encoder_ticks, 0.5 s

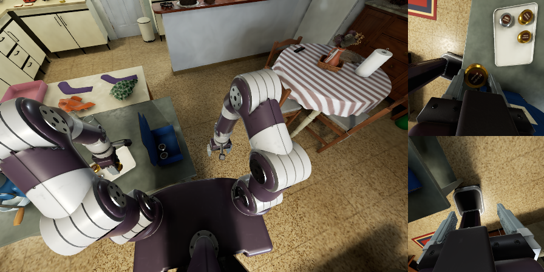R joints -9 9 41 118 0 12 9, 318 -147 169, 0 0 -100, 0 -100 0, 94. L joints 27 -1 39 112 -20 35 91, 292 356 247, -13 16 -98, 98 20 -9, 53. Torso joints 795. Base. Camera 10 -11 856, 52 -9 -85, -17 -99 0
1943,2151,2515,3386,2046,2189,2155,94,2354,2037,2486,3318,1819,2445,3085,53,795,0,0,2048

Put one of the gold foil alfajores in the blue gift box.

1944,2150,2515,3387,2048,2188,2153,94,2092,1933,2473,3412,1899,2531,3273,49,795,0,0,2048
